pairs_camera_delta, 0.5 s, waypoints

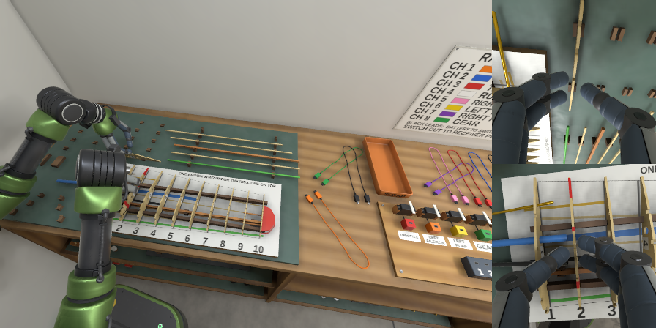R -346 63 645, 1 28 96, 99 13 -5, 9, tips 0 -14 146, 12 12 147, -12 13 147. L -410 -58 762, 16 63 76, 14 -78 61, 13, tips 0 16 146, 12 -14 146, -12 -14 147. Base. Camera 650, 4 -62 -79

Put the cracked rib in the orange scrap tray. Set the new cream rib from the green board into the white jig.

R: position x=+0 y=+18 z=+23 rotation rx=+0.0 ry=-0.1 rz=+0.0 grip=+1 thumb thumb_x=+0 thumb_y=+0 thumb_z=+0 index index_x=+0 index_y=+0 index_z=+0 middle middle_x=+0 middle_y=+0 middle_z=+0 | L: position x=-1 y=+20 z=+25 rotation rx=+0.1 ry=+0.0 rz=-0.1 grip=-1 thumb thumb_x=+0 thumb_y=+0 thumb_z=+0 index index_x=+0 index_y=+0 index_z=+0 middle middle_x=+0 middle_y=+0 middle_z=+0 | base forward=+0 left=+0 turn_left=+0.0
